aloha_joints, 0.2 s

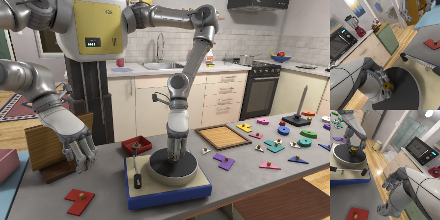R joints 42 73 -56 107 -123 44 -149, 580 -300 182, 0 0 -100, 94 34 0, 49, tips 13 18 134, 25 83 135, 7 83 135, -11 84 131. L joints 86 31 -123 93 17 -24 100, 650 -19 123, 0 1 -100, -75 66 1, 19, tips 15 -31 134, 25 -66 135, 6 -68 135, -11 -62 131. Torso joints 847. Camera 1049 -419 504, -69 62 -37, 66 75 3
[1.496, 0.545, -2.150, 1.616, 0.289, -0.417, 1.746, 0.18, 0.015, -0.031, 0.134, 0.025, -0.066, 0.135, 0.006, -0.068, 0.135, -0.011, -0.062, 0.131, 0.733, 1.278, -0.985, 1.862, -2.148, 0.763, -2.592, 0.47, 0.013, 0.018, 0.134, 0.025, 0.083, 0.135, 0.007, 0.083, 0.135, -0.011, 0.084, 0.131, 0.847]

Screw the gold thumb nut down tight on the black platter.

[1.503, 0.538, -2.193, 1.442, 0.211, 0.036, 1.473, 0.04, 0.016, -0.051, 0.129, 0.024, -0.056, 0.132, 0.006, -0.062, 0.132, -0.011, -0.063, 0.131, 0.733, 1.279, -0.985, 1.859, -2.145, 0.761, -2.596, 0.47, 0.013, 0.018, 0.134, 0.025, 0.083, 0.135, 0.007, 0.083, 0.135, -0.011, 0.084, 0.131, 0.847]
